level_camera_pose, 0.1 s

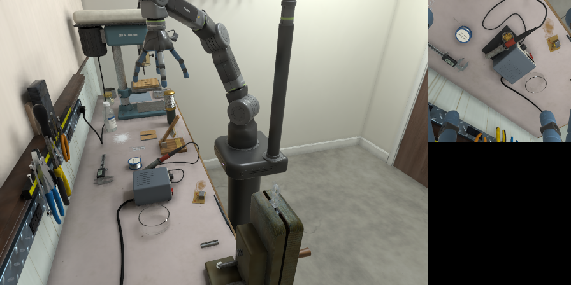R -184 257 949, 0 100 0, 27 0 -96, 150, tips 0 -86 147, 86 0 147, 0 86 147, -86 0 147. Camera 628, -1 48 88, 100 1 0
R454564487500600500527500404150t500500500i500500500m500500500r500500500

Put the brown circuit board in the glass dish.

Rt500504502i498500501m500498501r502500501
